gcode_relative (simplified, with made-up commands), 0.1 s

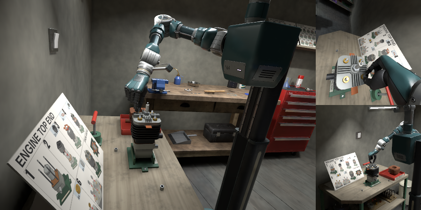R 465 -47 1020, -1 0 -100, 58 81 -1, 1, tips 16 35 124, 16 58 125, 6 45 62, -11 43 56, -22 41 51. Base. Camera 573 645 1265, -26 -92 -30, -97 23 12

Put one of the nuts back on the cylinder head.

G91 G1 X0.0 Y0.0 Z0.0 A0.0 B0.0 C-6.0 S0.1
